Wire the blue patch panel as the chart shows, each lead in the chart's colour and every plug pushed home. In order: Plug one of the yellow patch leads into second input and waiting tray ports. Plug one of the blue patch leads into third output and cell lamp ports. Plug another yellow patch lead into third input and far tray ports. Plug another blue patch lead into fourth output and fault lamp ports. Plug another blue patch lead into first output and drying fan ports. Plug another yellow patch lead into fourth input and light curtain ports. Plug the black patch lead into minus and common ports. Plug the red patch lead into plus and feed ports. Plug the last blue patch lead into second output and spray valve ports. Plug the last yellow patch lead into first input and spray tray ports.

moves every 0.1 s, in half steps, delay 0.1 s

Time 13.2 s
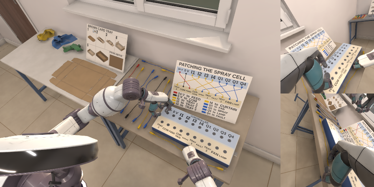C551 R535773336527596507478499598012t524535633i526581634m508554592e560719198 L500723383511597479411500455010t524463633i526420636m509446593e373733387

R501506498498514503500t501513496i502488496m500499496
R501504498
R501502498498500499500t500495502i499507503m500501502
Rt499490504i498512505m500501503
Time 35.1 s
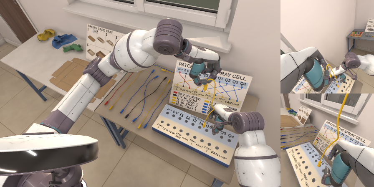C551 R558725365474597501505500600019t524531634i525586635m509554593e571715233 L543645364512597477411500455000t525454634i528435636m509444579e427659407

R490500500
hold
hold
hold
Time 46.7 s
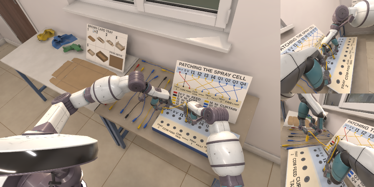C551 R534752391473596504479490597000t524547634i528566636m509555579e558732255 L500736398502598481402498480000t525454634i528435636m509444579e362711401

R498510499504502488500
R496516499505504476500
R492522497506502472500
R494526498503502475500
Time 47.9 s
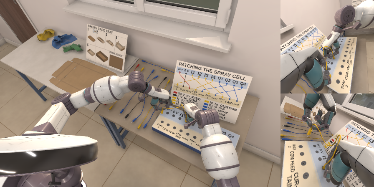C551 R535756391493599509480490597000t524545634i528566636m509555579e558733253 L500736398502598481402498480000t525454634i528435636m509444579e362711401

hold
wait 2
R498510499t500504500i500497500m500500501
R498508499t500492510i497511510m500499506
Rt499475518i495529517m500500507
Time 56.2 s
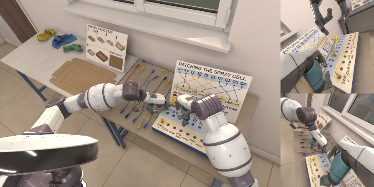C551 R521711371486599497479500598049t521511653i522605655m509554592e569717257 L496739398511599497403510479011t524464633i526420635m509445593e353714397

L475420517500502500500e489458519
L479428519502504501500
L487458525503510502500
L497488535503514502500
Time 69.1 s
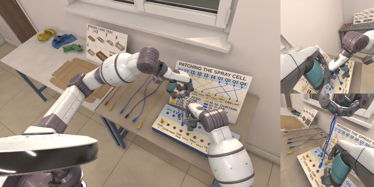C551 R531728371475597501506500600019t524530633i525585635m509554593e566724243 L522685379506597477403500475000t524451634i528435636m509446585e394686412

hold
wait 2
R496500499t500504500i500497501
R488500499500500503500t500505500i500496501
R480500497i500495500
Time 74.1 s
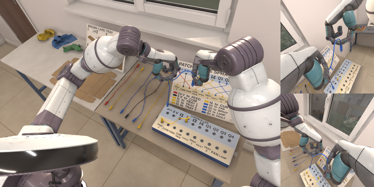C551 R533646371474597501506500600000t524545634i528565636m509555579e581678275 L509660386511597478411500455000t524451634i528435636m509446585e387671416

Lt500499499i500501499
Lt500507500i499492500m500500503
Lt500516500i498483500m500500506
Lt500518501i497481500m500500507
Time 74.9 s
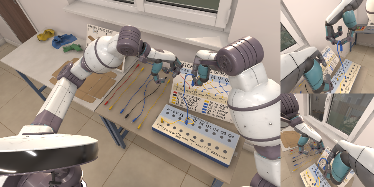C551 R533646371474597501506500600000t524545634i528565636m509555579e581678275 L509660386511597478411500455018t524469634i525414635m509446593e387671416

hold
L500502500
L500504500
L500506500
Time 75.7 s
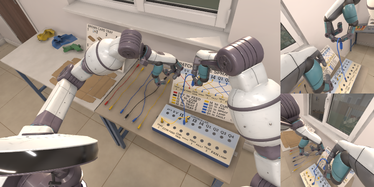C551 R533646371474597501506500600000t524545634i528565636m509555579e581678275 L510667386511597478411500455018t524469633i525414635m509446593e386675415

L513582509
L513590509
L514590508
L514590505e484542488
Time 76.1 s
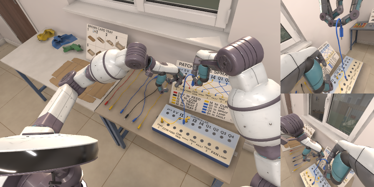C551 R533646371474597501506500600000t524545634i528565636m509555579e581678275 L512683388511597478411500455018t524469633i525414635m509446593e384683413

L512588504
L512584501
L512582497
L513578492
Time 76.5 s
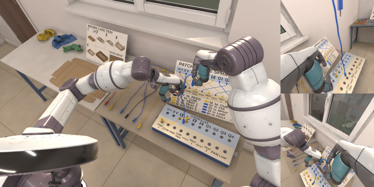C551 R533646371474597501506500600000t524545634i528565636m509555579e580678275 L515701389511597478411500455018t524469633i525414635m509446593e381692411

L513576492
L511576491
L510572493e494530488
L509562494
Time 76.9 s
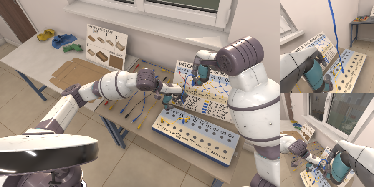C551 R533646371474597501506500600000t524545634i528565636m509555579e581678275 L518720387511597478411500455018t524469633i525414635m509446593e380703407

L506548495503500500500
L505534496
L502520497
hold
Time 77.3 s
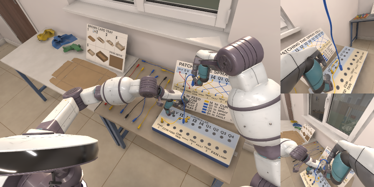C551 R533646371474597501506500600000t524545634i528565636m509555579e581678275 L519727386511597479411500455018t524469633i525414635m509446593e380706405

hold
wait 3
L502498497498500499500
L506496492
L509494484497500500500
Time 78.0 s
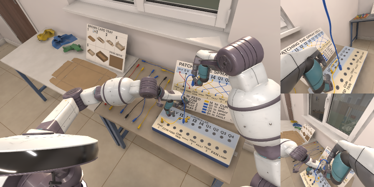C551 R533646371474597501506500600000t524545634i528565636m509555579e581678275 L519727386511597478411501455018t524469633i525414635m509446593e380707405

L511494478497500500500
L513494475498500499500
L513496475
L510498480
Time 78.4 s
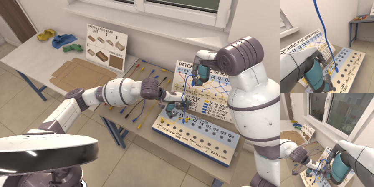C551 R533646371474597501506500600000t524545634i528565636m509555579e581678275 L522726381512597477411500455018t524469633i525414635m509446593e383707404

L507500488
hold
hold
hold
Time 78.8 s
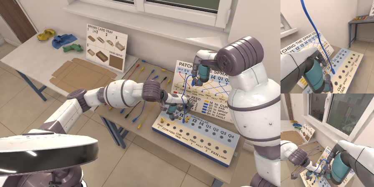C551 R533646371474597501506500600000t524545634i528565636m509555579e581678275 L523726378512597477411500455018t524469633i525414635m509446593e385708404

L504500495t500497500i501503500
L507498490t500495500i501505500
L509498484
L510498483i500505500
L509500484i500505500
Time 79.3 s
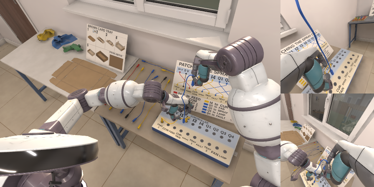C551 R533646371474597501506500600000t524545634i528565636m509555579e581678275 L525726376512597477411500455012t524465633i526419635m509446593e387709404

L507500488t500499500i501505500
Lt500498500i501505500
Lt500497500i501505500
Lt500497500i500505500
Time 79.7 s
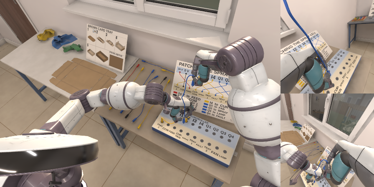C551 R533646371474597501506500600000t524545634i528565636m509555579e581678275 L526726374512597477411500455007t524463633i527425635m509446593e389709403

Lt500496500i500505500
Lt500496500i500505500
Lt500496500i501505500
Lt500496500i501505500
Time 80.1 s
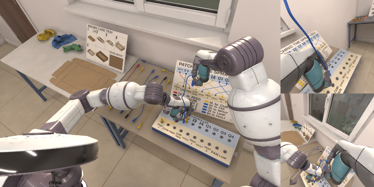C551 R533646371474597501506500600000t524545634i528565636m509555579e581678275 L526726374512597477411500455000t524458633i527432635m509446593e389709403

Lt500496500i501505499
Lt500495500i501504499
Lt500495500i500503499
Lt500495500
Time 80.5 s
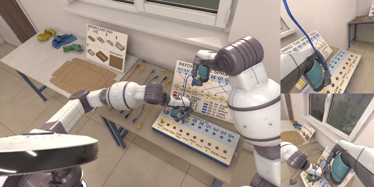C551 R533646371474597501506500600000t524545634i528565636m509555579e581678275 L526726374512597477411500455000t524455634i528436636m509446593e389709403

Lt500498499i500502499
Lt500496497i501505497m500500497
Lt500495497i501506497m500501496
Lm500501496
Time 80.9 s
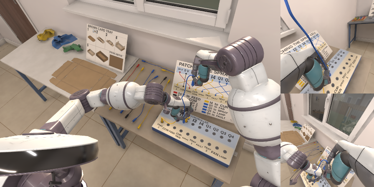C551 R533646371474597501506500600000t524545634i528565636m509555579e581678275 L526726374512597477411500455000t524453634i528436636m509446591e389709403

Li501505497m500500496
Lm500500496
Lm500500496
Lm500500496
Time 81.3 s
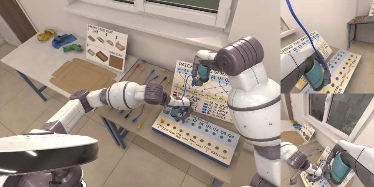C551 R533646371474597501506500600000t524545634i528565636m509555579e581678275 L526726374512597477411500455000t524453634i528436636m509446586e389709403

R501500498 Lm500500496
R509502494 Lm500500496
R521506488 Lm500499497
R541510478 L503500500m500499498
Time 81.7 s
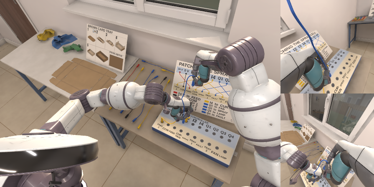C551 R534646371474597501506500600000t524545634i528565636m509555579e581678275 L526726374512597477411500455000t524453634i528436636m509446582e389709403

R561514468 L506500499m500498498
R578520458 L516502495502502501500
R588524450499500502500 L530504492502504501500e529494501
R592526448 L548506488502506501500e546492499
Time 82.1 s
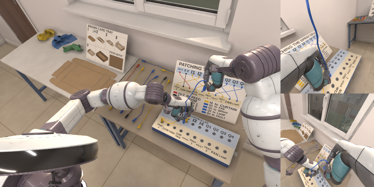C551 R545649364474597502506500600000t524545634i528565636m509555579e583681264 L527726374512597477411500455000t524453634i528436636m509444579e390709403

R594526450 L562508486502510501500
R593526451 L572508483502510501500
R592526448 L577508482502510501500
R592526448 L577510482504512501500
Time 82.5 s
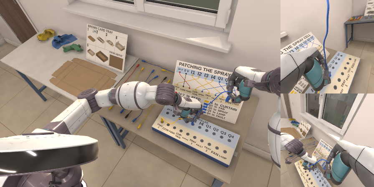C551 R568655352473596501506500600000t524545634i528565636m509555579e585684243 L542728370509597477408499462000t524453634i528436636m509444579e407707401

R591526450 L577510482504512501500
R587528452 L577508482503510500500e573486481
R583532454500498497500 L579508483502510501500
R569546463500496497500 L577510482502510501500
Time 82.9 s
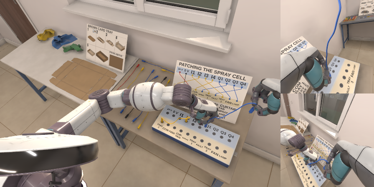C551 R587661341473596501506500600000t524545634i528565636m509555579e584684231 L559730367505598479405499470000t524453634i528436636m509444579e424705397

R552562473500494497500 L577510482503510500500
R529580484498492496500 L566516484503510500500
R513592492499488494500 L554524487503508500500
R501602498499486494500 L536534492501504498500
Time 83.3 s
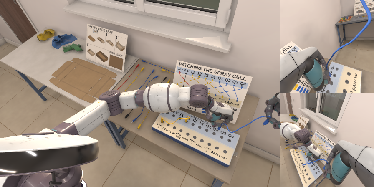C551 R597676335475597499500501600000t524545634i528565636m509555579e582689223 L574733363502598480403497478000t524453634i528436636m509444579e437703390

R500606500499486494500 L521542495501502498500e512512487
R499608502499486494500 L507548500e499516492
R497608500501488496500 L503544500e495518494
R497606500501488496500 L500536500
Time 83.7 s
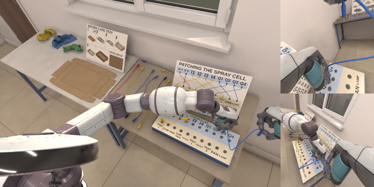C551 R597696335479598497490501600000t524545634i528565636m509555579e579695219 L578740362502598480402498480000t524453634i528436636m509444579e439705388

R498606499499488494500 L498526499
R500602500498490496500 L500516500
R499598502500492497500 L500512500
R497586500e487522488 L500506500
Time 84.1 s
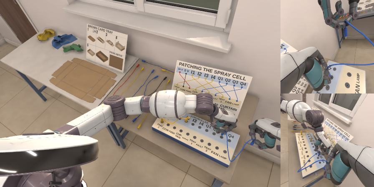C551 R597719335482598494482502598000t524545634i528565636m509555579e575703216 L578746362502598480402498479000t524453634i528436636m509444579e438708387

R498572499501498498500
R500550497
R500532500
R500514500
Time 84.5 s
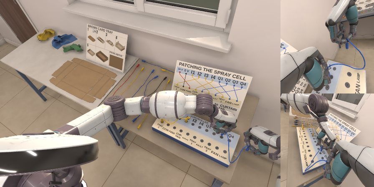C551 R597735335483598494480502598000t524545634i528565636m509555579e573707213 L578747362502598480402498479000t524453634i528436636m509444579e438708387

R500504500
R500500500
hold
hold
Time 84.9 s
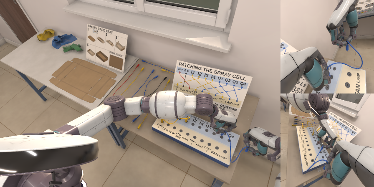C551 R597736335483598495480502598000t524545634i528565636m509555579e572708213 L578747362502598480402498479000t524453634i528436636m509444579e438708387

hold
hold
hold
L504506498
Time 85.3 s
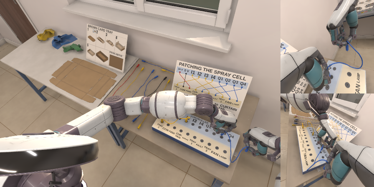C551 R597736335483598495480502598000t524545634i528565636m509555579e572708213 L578747362502598480402498479000t524453634i528436636m509444579e438708387

L506510495
L505512494
L501512498
L499514502
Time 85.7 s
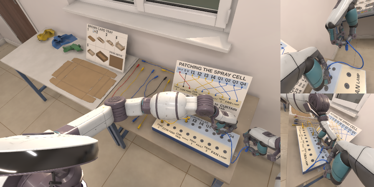C551 R597737335483598494480502598000t524545634i528565636m509555579e572708213 L579749361502598480402498479000t524453634i528436636m509444579e439709386

L499514502497500498500
L496514505494500495500
L497516508489500495500
L497516508491500496500
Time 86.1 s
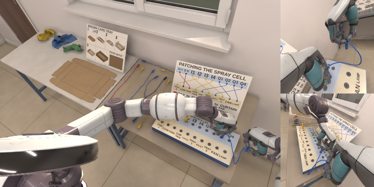C551 R597736335484598495480502598000t524545634i528565636m509555579e572708213 L579751361504597478402499479000t524453633i528436635m509444579e438711385

hold
L499508502498500499500
hold
hold
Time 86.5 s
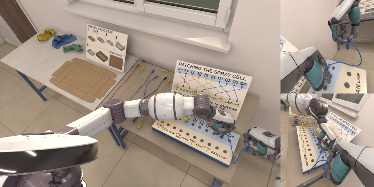C551 R597736335484598495480502598000t524545634i528565636m509555579e572708213 L579752362506596474402501479000t524453633i528436635m509444579e436713385

hold
hold
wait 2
L500512497515500503500
L501518496527500507500
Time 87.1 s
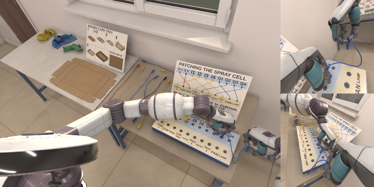C551 R597736335484598495480502598000t524545634i528565636m509555579e572708213 L578752362506597475402501479000t524453633i528436635m509444579e436713385

L502522494530500507500
L501530496525500506500t500496499
L500538497516500505500
L498546499
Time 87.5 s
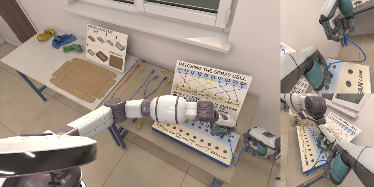C551 R597736335484599495480502598000t524545634i528565636m509555579e572708213 L579753362503600494402502480000t524453631i528436633m509444579e439710385

L498548503
L496546505
L498536503
L497528500e499500502
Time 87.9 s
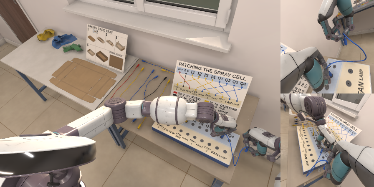C551 R596736335484599495480502598000t524545634i528565636m509555579e572708213 L579753362503600494402502480000t525453631i528436633m509444579e439710385

hold
L499528502
hold
hold
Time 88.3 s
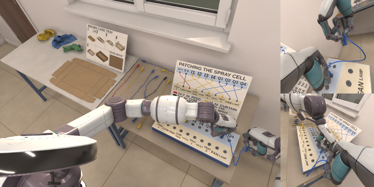C551 R597736335484599495480502598000t524545634i528565636m509555579e572708213 L579753362503600495402502480000t524453631i528436633m509444579e440709386

hold
L500534503
L502538501
L499538502
L495538504
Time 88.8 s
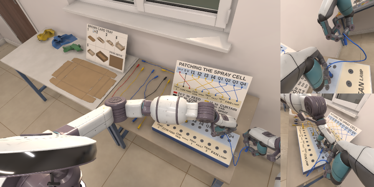C551 R596736335484599495480502598000t524545634i528565636m509555579e572708213 L579753362503600495402502480000t524453631i528436633m509444579e440709385

L494538501
L494538498
L496538495
L499538494
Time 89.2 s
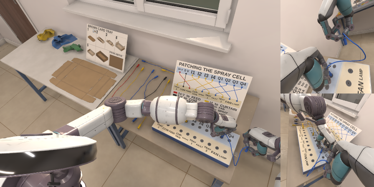C551 R597736335484599495480502598000t524545634i528565636m509555579e572708213 L578753362503600495402502480000t524453631i528436633m509444579e439709386

L504538495
L504536498
L503536500
L500536503
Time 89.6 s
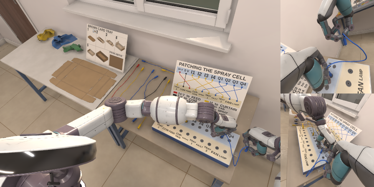C551 R596736335484599495480502598000t524545634i528565636m509555579e572708213 L579753362503600494402502480000t524453631i528436633m509444579e440709385

L499536502
L497536500
L497526500
L497516500
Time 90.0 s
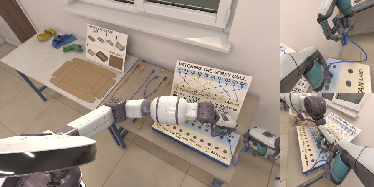C551 R597736335484599495480502598000t524545634i528565636m509555579e572708213 L579753362503600495402502480000t524453631i528436633m509444579e440709385

L499514502
hold
hold
hold
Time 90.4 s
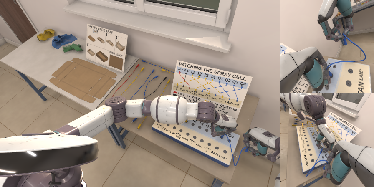C551 R597736335484598495480502598000t524545634i528565636m509555579e572708213 L579753362502600495402501480000t524453632i528436634m509444579e440709385

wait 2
L501516498
L501518498
L501526498
L501534498
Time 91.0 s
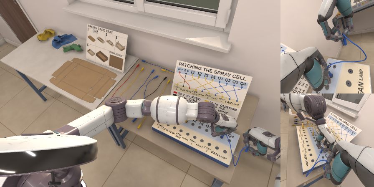C551 R597736335484599495480502598000t524545634i528565636m509555579e572708213 L579753362502600495402501480000t524453632i528436634m509444579e440709385

L500538500
L500540500
hold
L501538498
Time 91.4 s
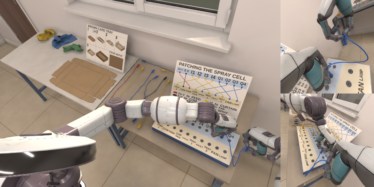C551 R596736335484599495480502598000t524545634i528565636m509555579e572708213 L579753362503600495402502480000t524453631i528436633m509444579e440709385

L500526497
L498516499
L500514500
hold
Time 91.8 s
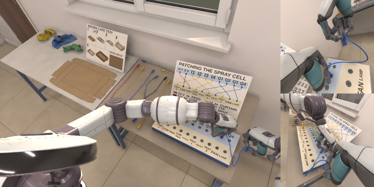C551 R597736335484598495480502598000t524545634i528565636m509555579e572708213 L579753362502600495402501480000t524453632i528436634m509444579e440709385

hold
hold
hold
hold
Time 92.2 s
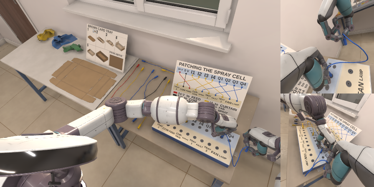C551 R597736335484599495480502598000t524545634i528565636m509555579e572708213 L579753362502600495402501480000t524453632i528436634m509444579e440709385

L501508498
L501500498t500498500i500500499m500501503
L500500500499500502500t500504500i499492500m500502509
L499502502497500500500t500507501i498487501m500501509
L498504503494500498500t500508501i498488501m499500508
